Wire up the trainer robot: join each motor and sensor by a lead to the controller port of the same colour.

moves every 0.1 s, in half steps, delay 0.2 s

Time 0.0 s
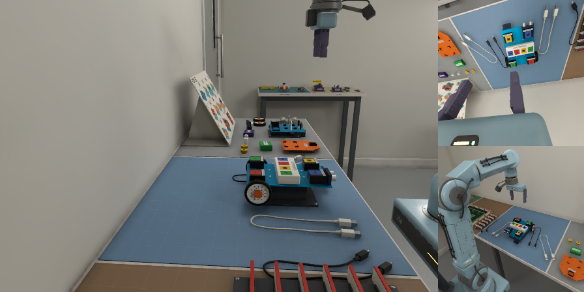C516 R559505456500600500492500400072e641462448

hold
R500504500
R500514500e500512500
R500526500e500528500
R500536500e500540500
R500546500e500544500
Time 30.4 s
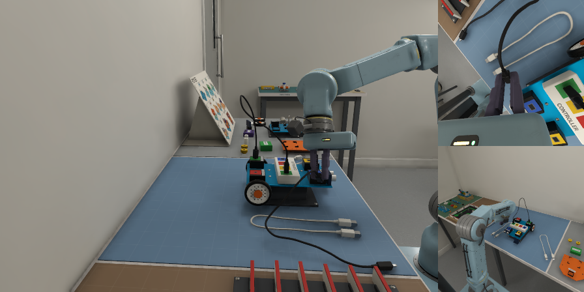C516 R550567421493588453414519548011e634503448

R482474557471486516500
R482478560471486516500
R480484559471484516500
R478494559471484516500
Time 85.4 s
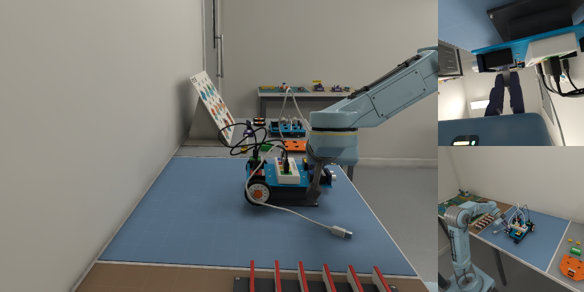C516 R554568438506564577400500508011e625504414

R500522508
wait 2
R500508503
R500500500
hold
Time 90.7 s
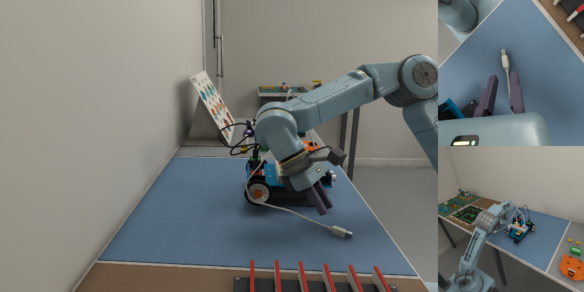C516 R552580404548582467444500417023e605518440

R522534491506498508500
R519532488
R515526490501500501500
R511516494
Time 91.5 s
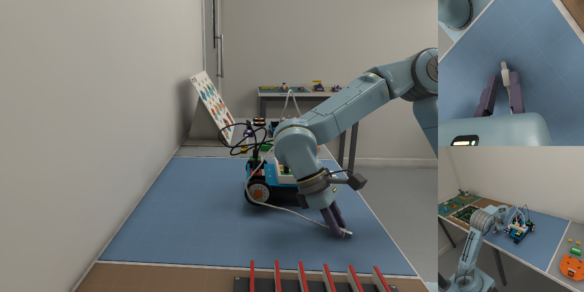C516 R559591401543586472445500417023e609515436

R500500500500500500477
hold
hold
hold
hold
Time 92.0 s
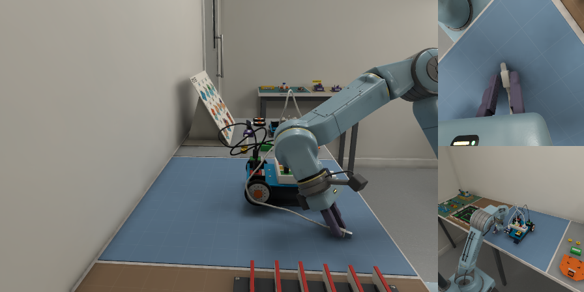C516 R559591400543586472445500417012e609515436

hold
hold
hold
R499486504497496506500
R499470507496490513500
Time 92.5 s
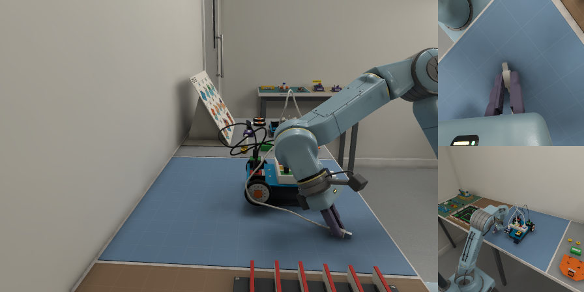C516 R559591400543586472445500417011e609515436

R505460513495484517500e538482498
R508456518492478520500
R513454524491476524500
R516454524489476526500
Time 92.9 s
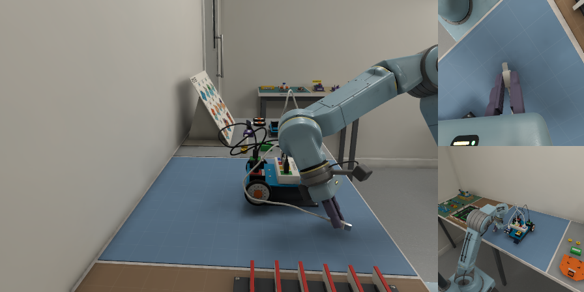C516 R559584403536589472453492412011e617511435

R519456526489474526500
R518460528489474526500
R516464529491474524500
R515466531491474524500
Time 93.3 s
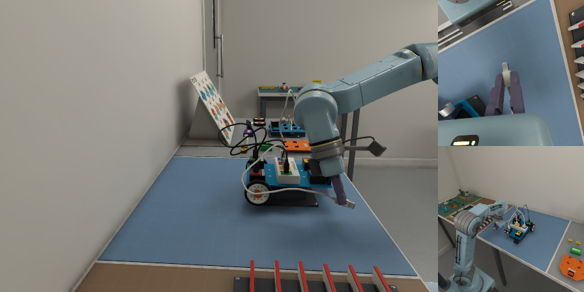C516 R563574408524593470473477406011e631505429

R514468532488474524500
R509470534488474524500
R505472538488474524500
R505474538488474524500e516496483
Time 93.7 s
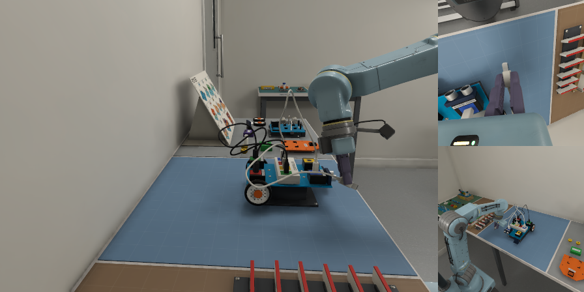C516 R566567415512593466497467406011e640502420

R501476540488474524500e511500503
R498478542488474524500
R496478543487474526500
R493478543488474524500
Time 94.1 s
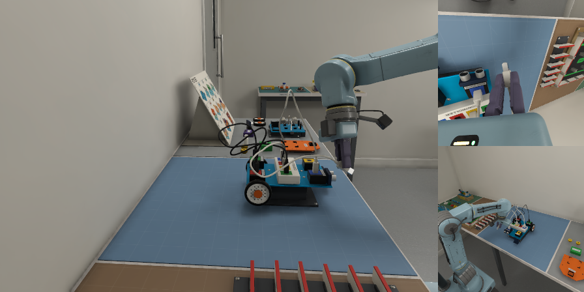C516 R567561423503592461519461410011e642502418

R493480543487474523500
R491478541487474523500
R493478540488474524500
R493480537488474524500
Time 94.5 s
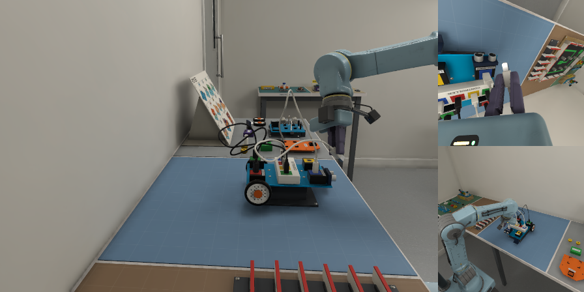C516 R565556433494586450547458422011e645504432

R491482538488474524500
R490484537488474524500
R491488538488474524500
R491492538488474524500
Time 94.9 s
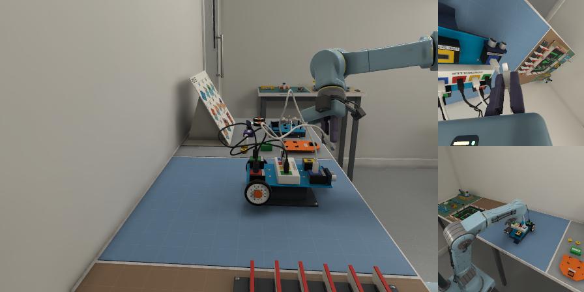C516 R564552441489581442566462435011e646508443

R490496537488474524500
R490500537488474524500
R490504534488474524500
R490506531488474524500
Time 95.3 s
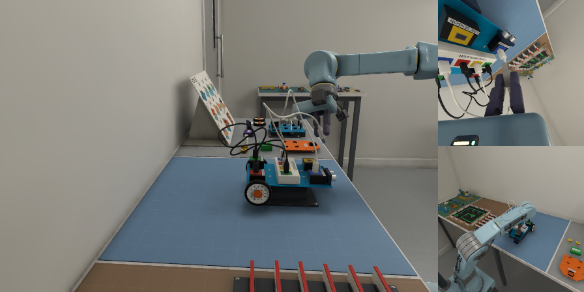C516 R561550450487572432585473456011e646518463

R491510530488474524500
R492514526487474523500
R493516519488476522500
R496516510491480519500
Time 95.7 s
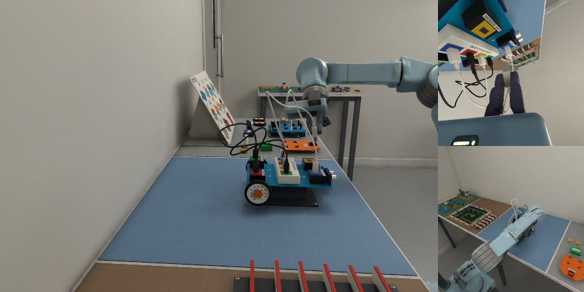C516 R559552456489564424595485473011e644526474

R497514503493486516500
R499510499496490510500
R500506497
R500504500499498501500
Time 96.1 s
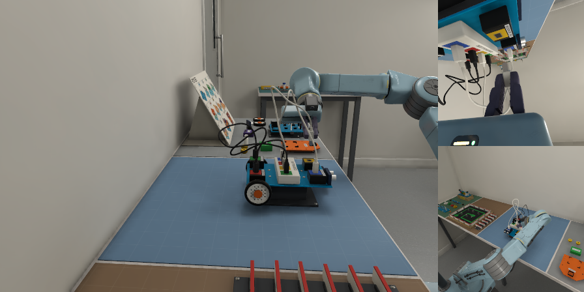C516 R558555459492557418599498489011e642535482

hold
R500500500
hold
hold
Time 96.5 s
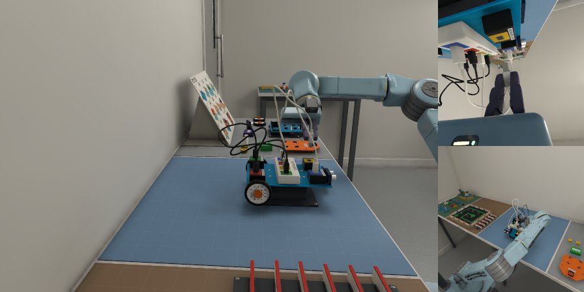C516 R558556459493556417600500492011e641536483

hold
R500508500
R500518503
R502524504497498500500
